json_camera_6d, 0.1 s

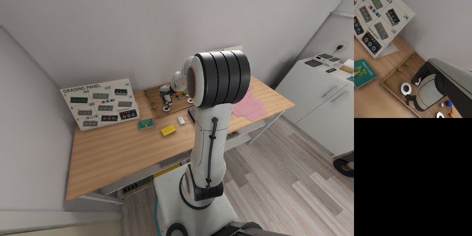R -76 -108 888, 0 63 77, -56 -64 52, 23, tips 21 35 177, 22 97 178, 9 62 105, -14 57 94, -30 55 84. Base. Camera 732, 0 -63 -78
{"arm": {"position": [-0.076, -0.108, 0.888], "rotation": [-0.828, 0.433, -0.356, -0.561, -0.642, 0.523], "gripper": 0.023, "thumb": [0.021, 0.035, 0.177], "index": [0.022, 0.097, 0.178], "middle": [0.009, 0.062, 0.105], "ring": [-0.014, 0.057, 0.094], "little": [-0.030, 0.055, 0.084]}, "base": [0.000, 0.000, 0.000]}

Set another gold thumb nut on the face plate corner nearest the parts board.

{"arm": {"position": [-0.126, -0.124, 0.905], "rotation": [-0.823, 0.437, -0.362, -0.568, -0.645, 0.511], "gripper": 0.023, "thumb": [0.022, 0.036, 0.177], "index": [0.021, 0.098, 0.178], "middle": [0.009, 0.062, 0.105], "ring": [-0.014, 0.057, 0.093], "little": [-0.030, 0.056, 0.084]}, "base": [0.000, 0.000, 0.000]}
